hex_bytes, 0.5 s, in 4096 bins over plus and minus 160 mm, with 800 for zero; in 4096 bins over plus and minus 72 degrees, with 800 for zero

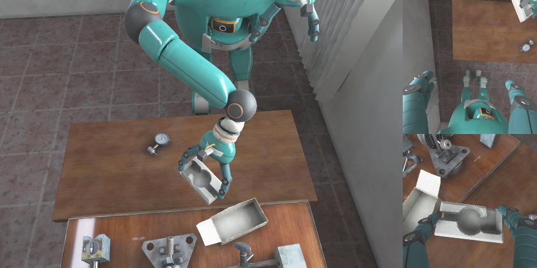R -3 708 312, -36 87 -35, -77 -7 64, 115, tips 0 -67 146, 12 59 148, -12 70 146. L 200 476 589, 0 100 0, -100 0 -7, 126, tips 0 75 145, 12 -74 147, -12 -74 147. Camera 789, 0 84 54, 100 0 0

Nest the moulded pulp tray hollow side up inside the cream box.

85F55C7549D983C4C334F8008008008008008008007EF7FB800800800800800800000800800800800800800800800800
